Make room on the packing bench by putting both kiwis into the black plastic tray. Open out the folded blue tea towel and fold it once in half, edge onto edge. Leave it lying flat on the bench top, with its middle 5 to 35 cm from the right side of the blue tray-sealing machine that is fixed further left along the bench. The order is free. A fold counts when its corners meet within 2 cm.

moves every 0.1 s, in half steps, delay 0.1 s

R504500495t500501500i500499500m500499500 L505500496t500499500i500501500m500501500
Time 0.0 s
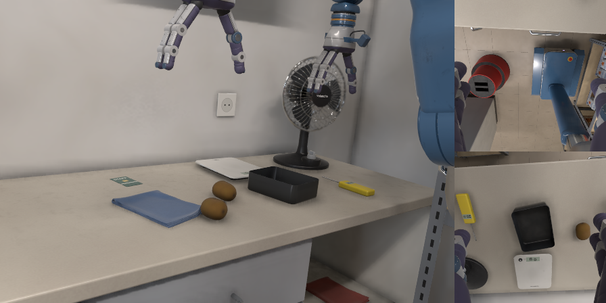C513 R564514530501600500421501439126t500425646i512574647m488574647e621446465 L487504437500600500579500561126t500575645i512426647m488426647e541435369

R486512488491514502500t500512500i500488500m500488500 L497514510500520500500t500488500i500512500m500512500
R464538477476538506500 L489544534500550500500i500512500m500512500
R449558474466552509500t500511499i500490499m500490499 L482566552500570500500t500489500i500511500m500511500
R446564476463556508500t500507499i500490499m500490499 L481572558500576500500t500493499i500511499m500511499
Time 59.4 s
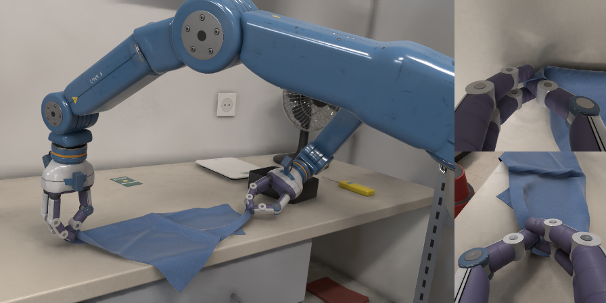C513 R517585498430545445429470564000t500499641i512503644m488510646e599497488 L428586446492599513570496572000t500504645i512496648m488502646e497491397

R476488534482528493500 L505500509499500508500
R474490538482528493500 L504502512499498508500
R474492538484528492500m500492497 L503502510499498511500
R474490535484528492500t500504498 L505502509499498511500
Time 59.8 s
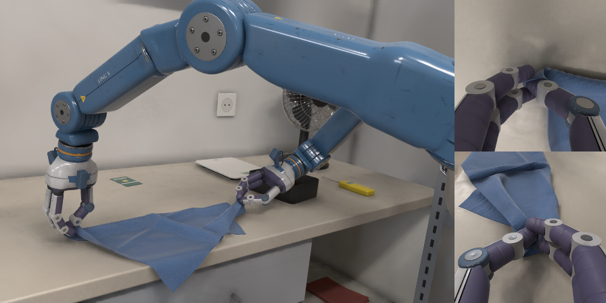C513 R511584506423543453441482579000t500498642i512504644m488509646e600499489 L426586450486598513570501572000t500504645i512497648m488502646e498491399

R476490534484530492500i500495498 L505500509499498508500
R476490534483530491500 L505502509499498508500
R477492533483528491500 L506504508499498508500
R486494521488522494500 L510506503499500506500
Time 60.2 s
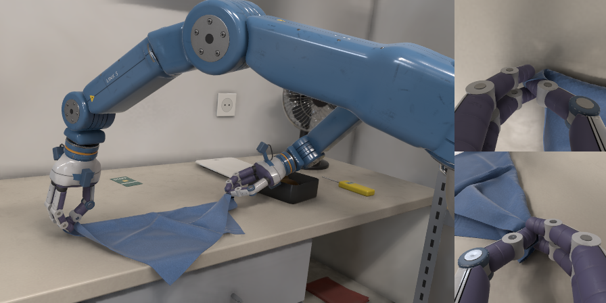C513 R505583516417544465459496591000t500498642i512504645m488509646e599502490 L424586455478597513569506572000t500504645i512497648m488502646e500492402

R498496504 L511504494
hold
hold
R507496489
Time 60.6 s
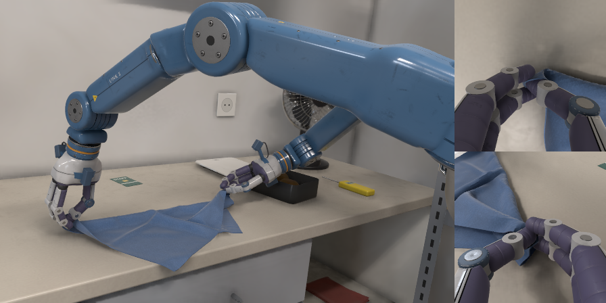C513 R503582519416544469466500594000t500498642i512504645m488509646e599503490 L423585457476596513569507572000t500504645i512497648m488502646e500492404

L518508484
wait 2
L518508484t500479488i500520489m500515492
Lt500490493i500509494m500504496
L518508484t500509499i500491498m500486500
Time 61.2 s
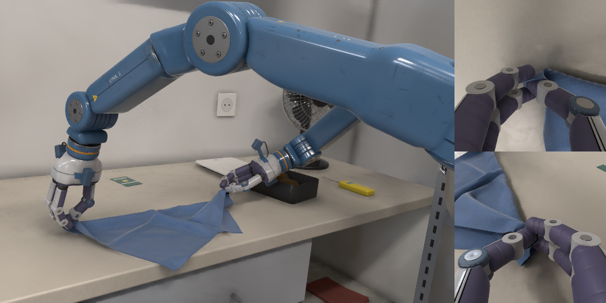C513 R502582519416544469466500594000t500498642i512504645m488509646e599503490 L423585457476596513569507572000t500504645i512497648m488502646e500492403

R510500487497500500500 Lt500521501i500479499m500478501
Lt500523502i500477500m500481501
Lm500483501
Lt500506500i500493500
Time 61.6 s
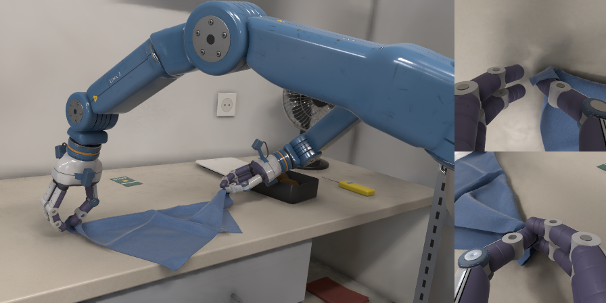C513 R502582519416544469466500594000t500498642i512504645m488509646e599503490 L424585457476596513569507572021t500521646i512481646m488485646e500492403

hold
hold
hold
L517504487496498498500
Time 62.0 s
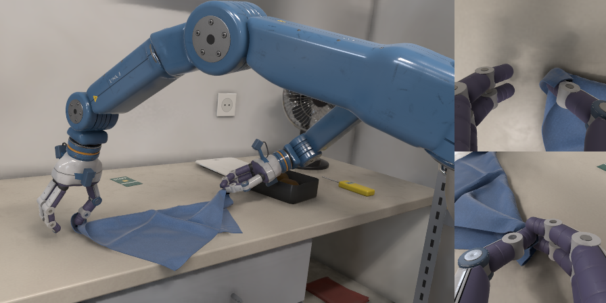C513 R502582519416544469466500594000t500498642i512504645m488509646e599503490 L424585457476596513569507572035t500527646i512474646m488475646e500492403

L520496487
L523488490i500501500
L527474492497506500500
L533462490495514504500
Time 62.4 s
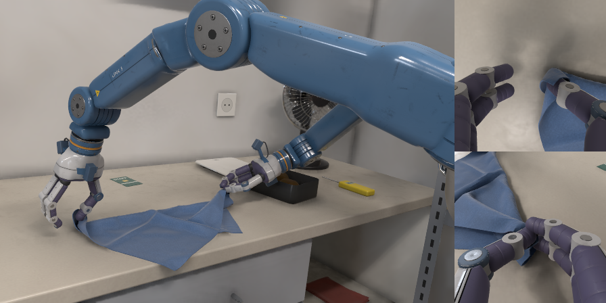C513 R502582519416544469466500594000t500498642i512504645m488509646e599503490 L425582457476596513569508572035t500527646i512475646m488475646e501490404

L546460477490530510500
L559464465485546514500
L562464459482554516500
L568468457479560519500
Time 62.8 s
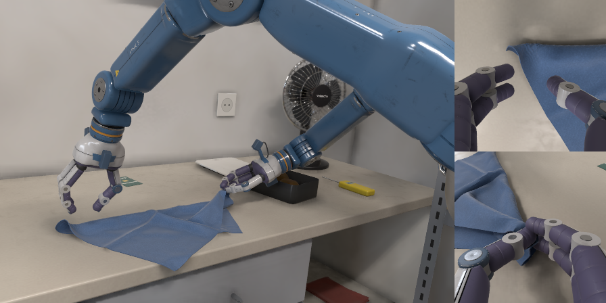C513 R503582519416544469466501594000t500498642i512504645m488509646e599503490 L436573453470595513587521544034t500527646i512475646m488475646e505471395

L574476455478562517500
L577484453478562517500
L580494450478562517500
L582502449479560516500
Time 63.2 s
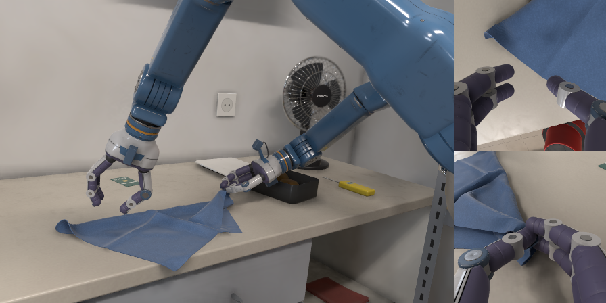C513 R503582519416544469466501594000t500498642i512504645m488509646e599503490 L452570445464592515593537496034t500527646i512475646m488475646e510459385

L579508452482554516500
L578514454484550515500
L575520457484546512500
L566522461487540510500
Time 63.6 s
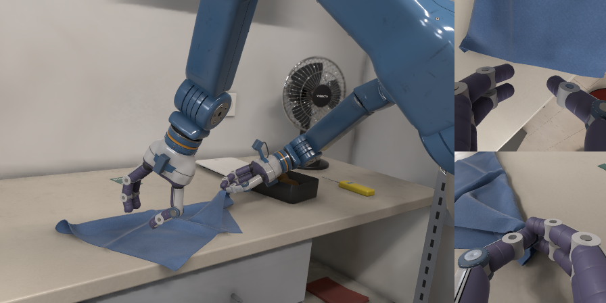C513 R503582519416544469466501594000t500498642i512504645m488509646e599503490 L467572439460590518581544461034t500527646i512475646m488475646e512455377

L560520466487536510500
L552520470489534509500
L543518474491528507500
L534514476492524506500
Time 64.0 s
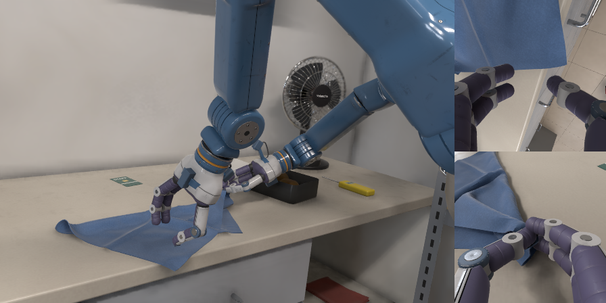C513 R503582519416544469466501594000t500498642i512504645m488509646e599503490 L479576433459588523564546438034t500527646i512475646m488475646e511455373

L525510480494520505500
L515508483494514505500
L506504488497508502500
hold
